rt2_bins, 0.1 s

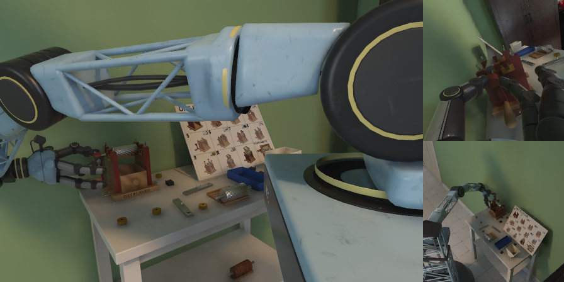R 674 -512 928, -80 -60 -2, -52 71 -47, 15, tips 0 -21 175, 30 94 176, 0 18 177, -30 94 176. Base. Camera 216 295 1155, 9 -97 -22, -100 -9 -4

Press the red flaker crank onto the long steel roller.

0 128 129 128 128 128 128 254 128 126 129 128 128 128 128 131 130 128 128 128 128 128 128
